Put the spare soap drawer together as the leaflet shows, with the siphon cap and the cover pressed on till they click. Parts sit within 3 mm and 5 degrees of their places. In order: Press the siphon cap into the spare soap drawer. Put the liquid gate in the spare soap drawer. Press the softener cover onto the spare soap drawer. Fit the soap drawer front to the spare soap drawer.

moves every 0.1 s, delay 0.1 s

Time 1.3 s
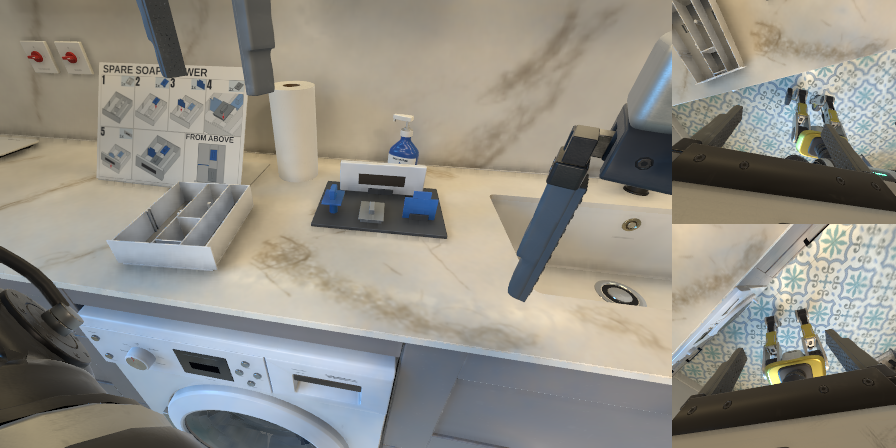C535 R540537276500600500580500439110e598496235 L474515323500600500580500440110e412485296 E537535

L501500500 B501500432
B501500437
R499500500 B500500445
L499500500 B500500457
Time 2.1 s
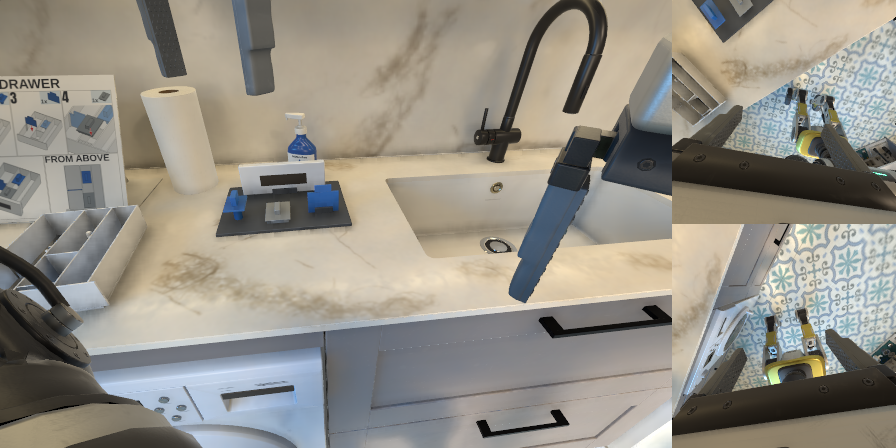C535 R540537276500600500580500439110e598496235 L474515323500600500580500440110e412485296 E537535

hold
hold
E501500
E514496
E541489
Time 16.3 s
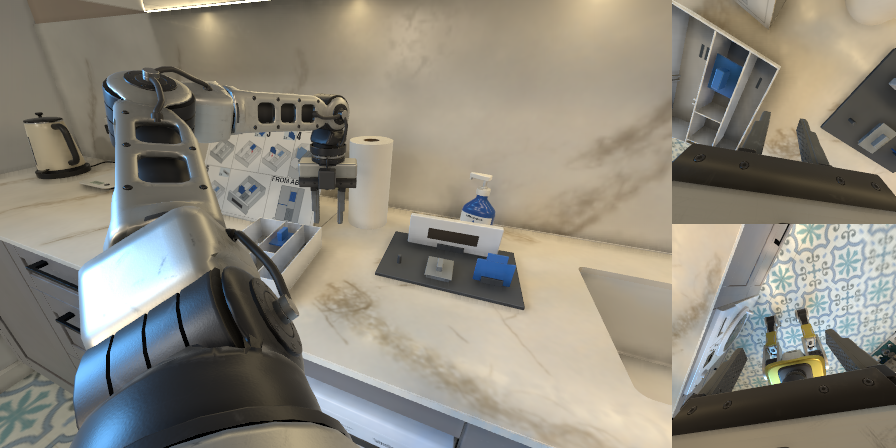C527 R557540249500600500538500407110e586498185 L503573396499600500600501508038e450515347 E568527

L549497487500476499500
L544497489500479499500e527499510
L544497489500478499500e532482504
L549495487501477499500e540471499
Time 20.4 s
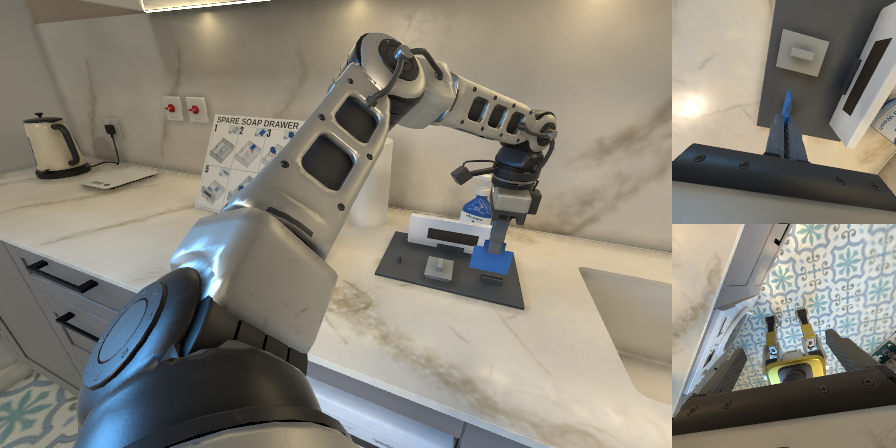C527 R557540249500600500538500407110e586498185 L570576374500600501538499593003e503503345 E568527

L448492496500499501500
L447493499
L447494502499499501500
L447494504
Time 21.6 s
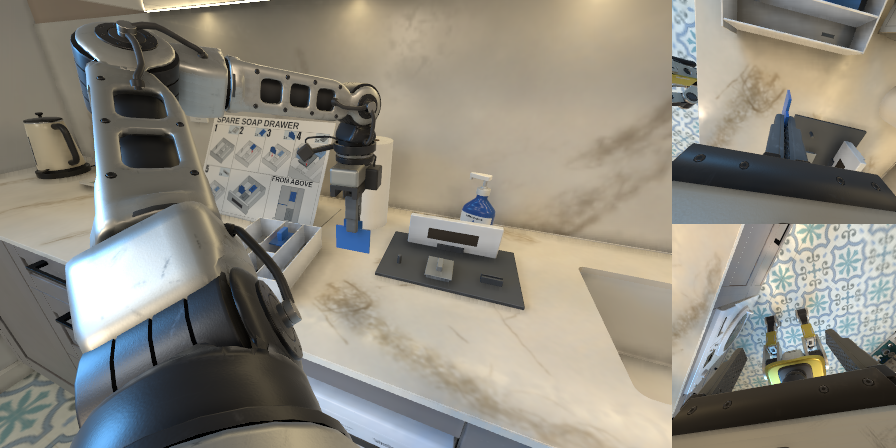C527 R557540249500600500538500407110e586498185 L502568381501600500535499594003e444503336 E568527

L448495516
L448495516500499501500
L448495516
L449497515500499500500
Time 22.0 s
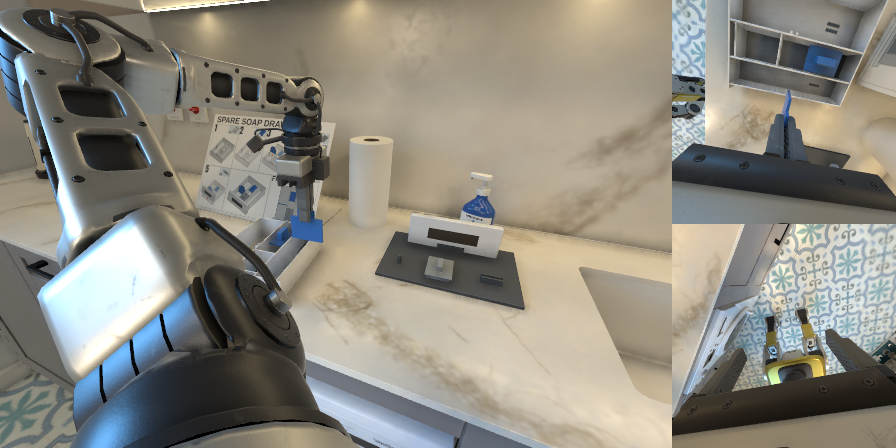C527 R557540249500600500538500407110e586498185 L480566388500600500534500594003e436503330 E568527

L449498515
L451500514500499501500
L455502512
L467508509
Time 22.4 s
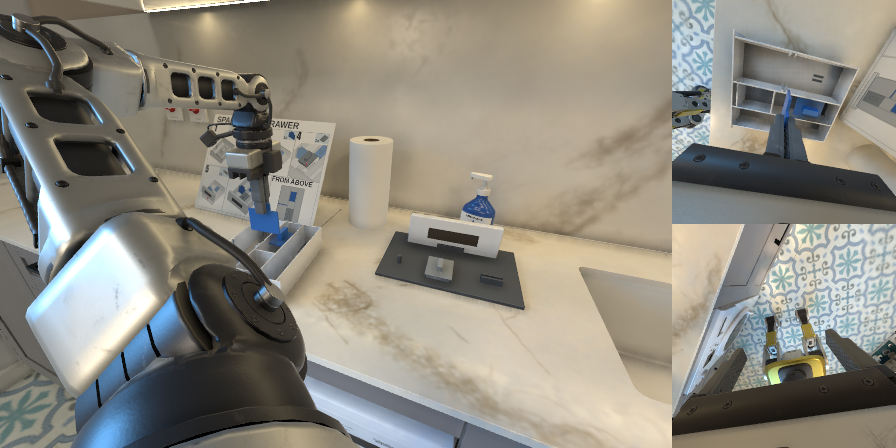C527 R557540249500600500538500407110e586498184 L458566394500600500533500594003e431505327 E568527

L479512505
L490513503
L497510501
L500507500
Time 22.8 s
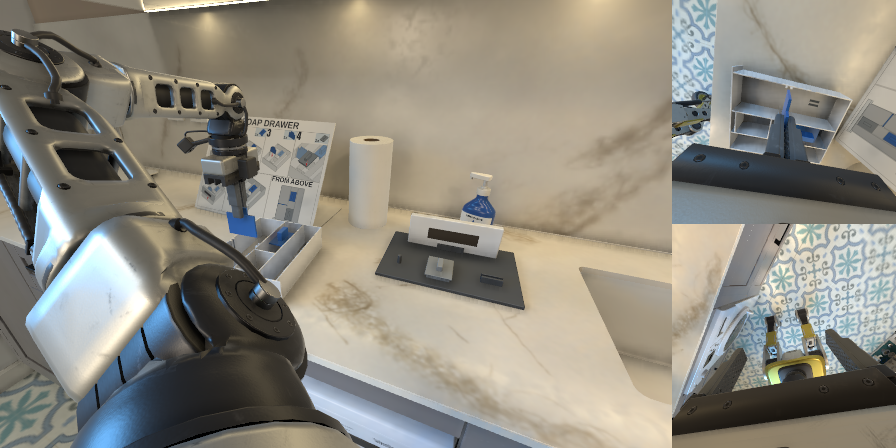C527 R557540249500600500538500407110e586498185 L450570396500600500533500595003e430507327 E568527

hold
L500501500
hold
hold
L501500500
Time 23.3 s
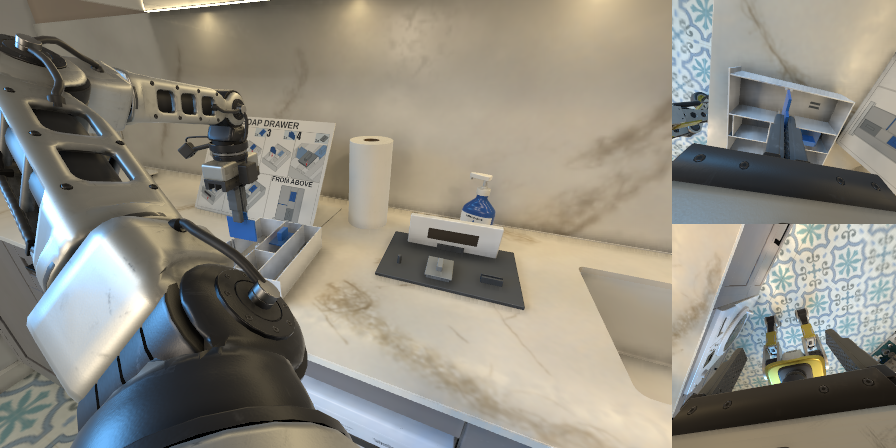C527 R557540249500600500538500407110e586498185 L450572396500600500533500595003e430507327 E568527

L501501500
L501503501501500499500
L501505501
L500505500
L500505500
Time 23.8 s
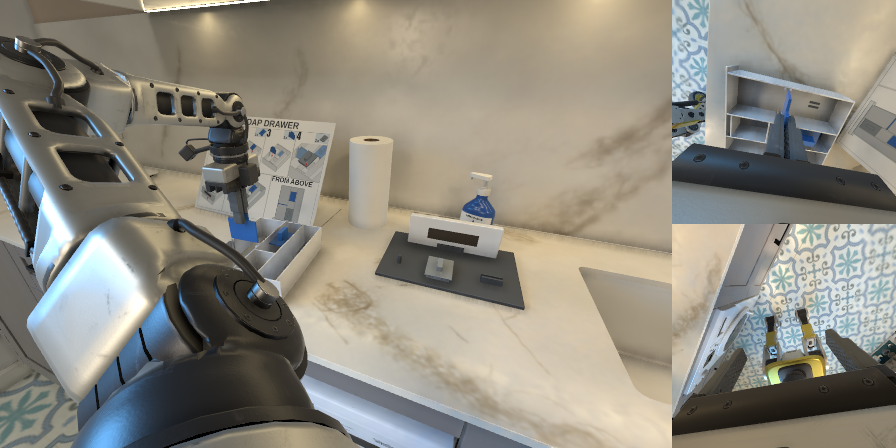C527 R557540249500600500538500407110e586498185 L450573396501600501533499595003e430508327 E568527

L500506500
L500506500
L500506500
L500506500
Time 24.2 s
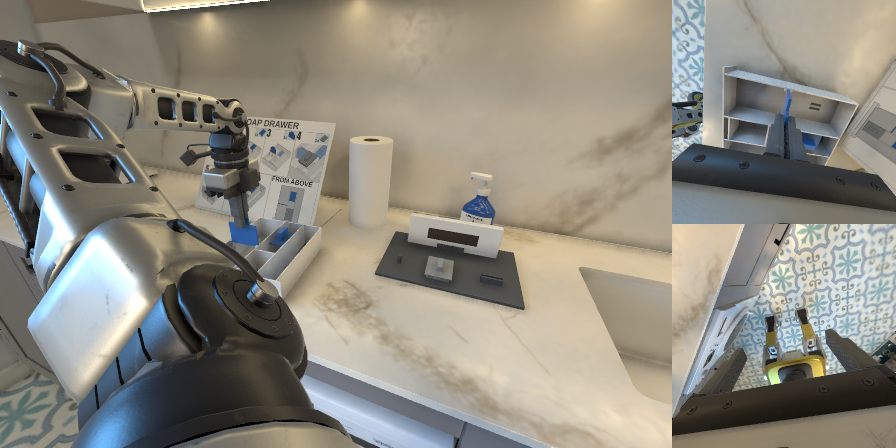C527 R557540249500600500538500407110e586498185 L450576396501600501533499595003e430508327 E568527

L500506500
L500505500
L500505500
L500506500
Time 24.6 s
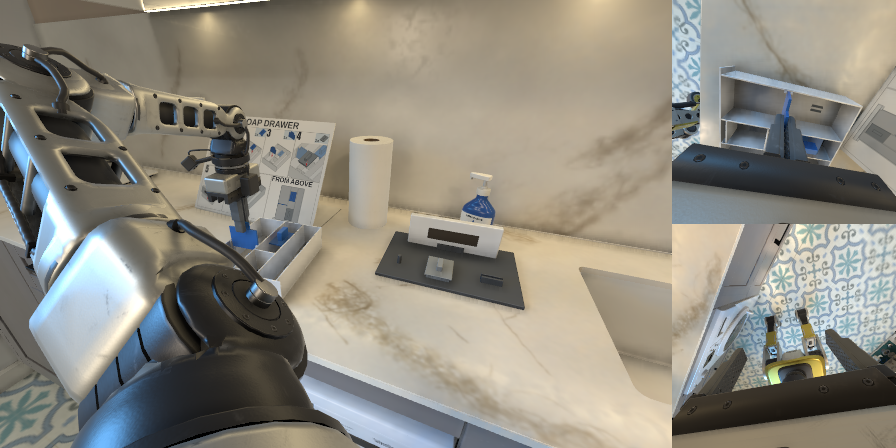C527 R557540249500600500538500407110e586498185 L450578396501600501533499595003e430509328 E568527

L500506500
L500506500
L500505500
L500505500
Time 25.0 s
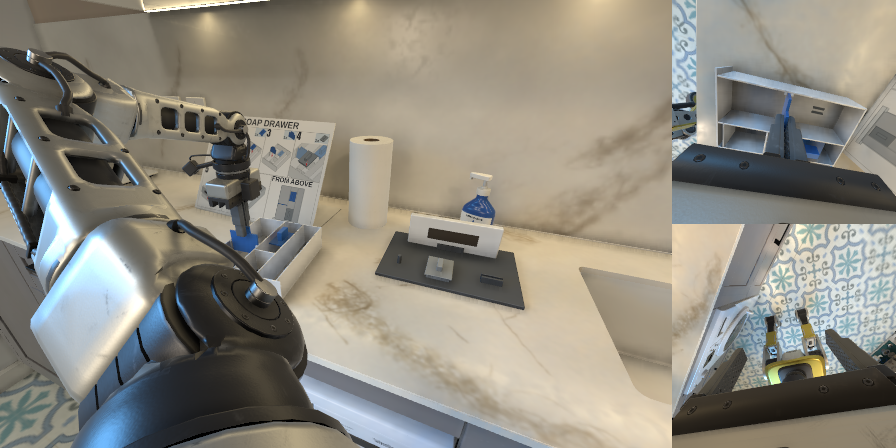C527 R557540249500600500538500407110e586498185 L450581396501600501533499595003e430510328 E568527

L500506500
L500506500
L500505500
L500505500
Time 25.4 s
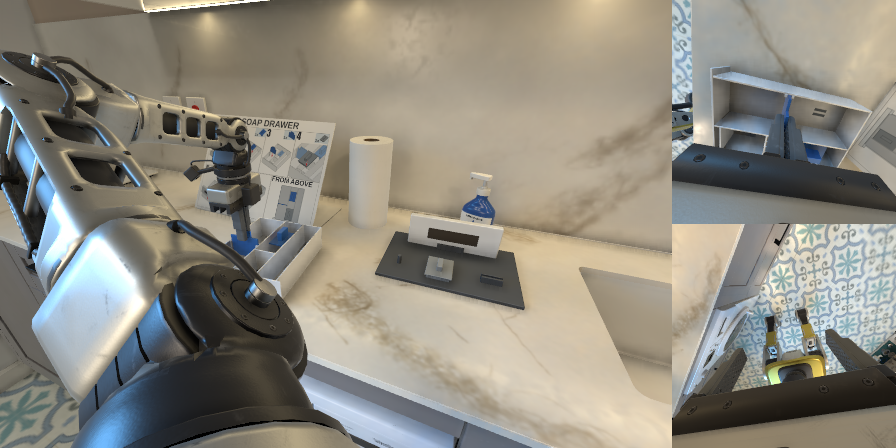C527 R557540249500600500538500407110e586498185 L450583396501600501533499595003e430510329 E568527

L500506500
L500506500
L500506500
L500506500
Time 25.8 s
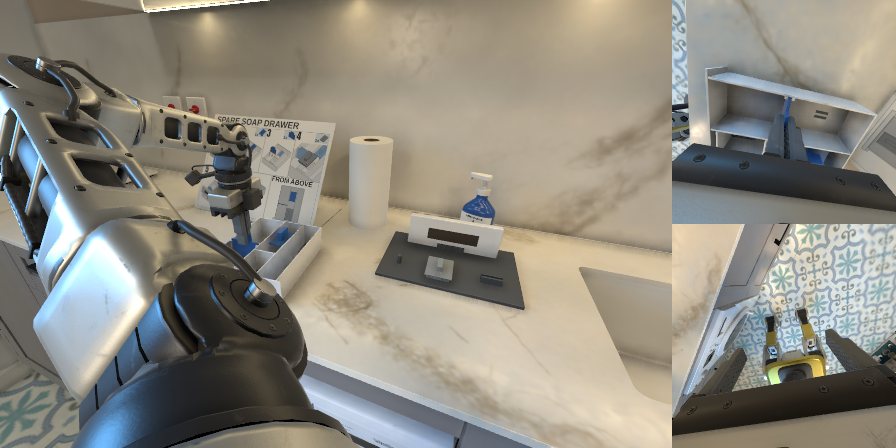C527 R557540249500600500538500407110e586498185 L450586396501600501533499595003e430511329 E568527

L500505500
L500504500
hold
L500501500
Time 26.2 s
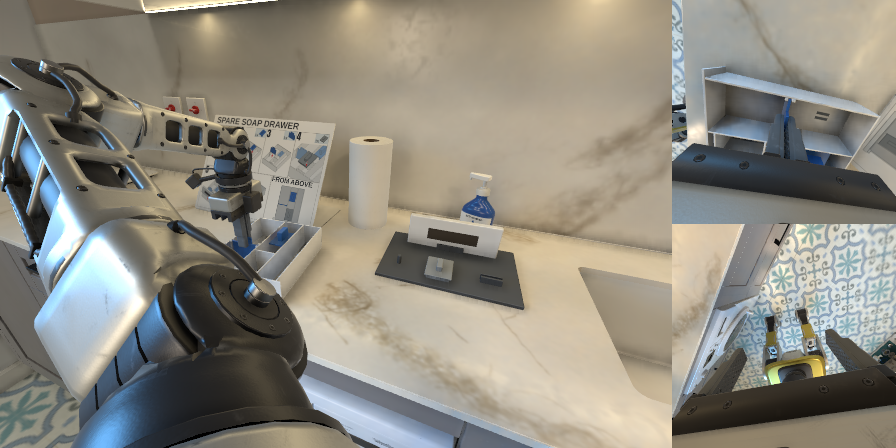C527 R557540249500600500538500407110e586498185 L450587396501600501533499595003e430511329 E568527

hold
hold
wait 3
L500501500500500500515
hold
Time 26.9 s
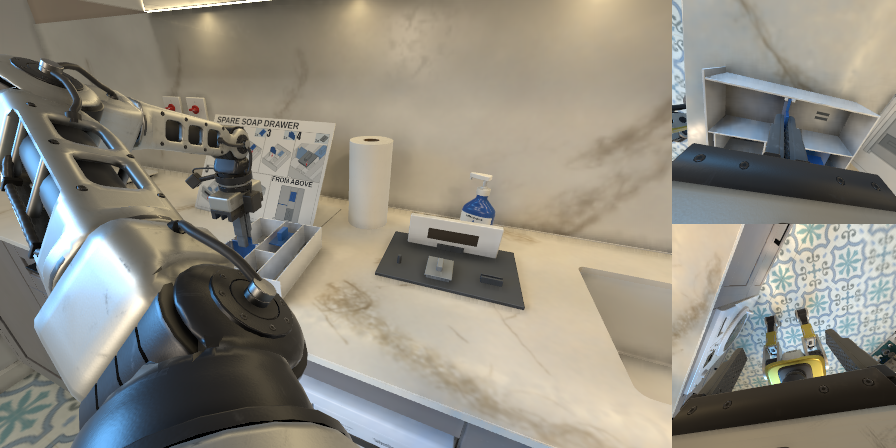C527 R557540249500600500538500407110e586498185 L450586396501600501533499595003e430511329 E568527

hold
hold
L500496500
L500490500
